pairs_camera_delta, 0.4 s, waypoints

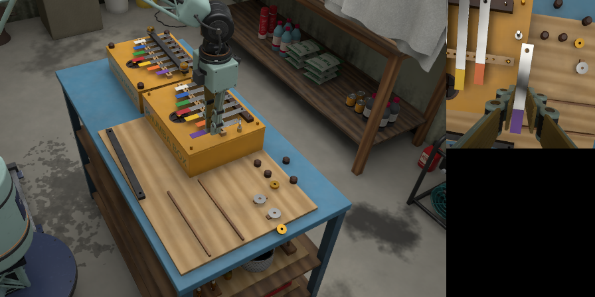R -31 -73 1349, -4 74 67, 51 59 -62, 20. Base. Camera 1072, 3 -73 -68

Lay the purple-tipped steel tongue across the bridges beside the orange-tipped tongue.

position x=+44 y=-53 z=+62 rotation rx=+0.6 ry=+0.2 rz=-0.3 grip=-8 | base forward=+0 left=+0 turn_left=+0.0
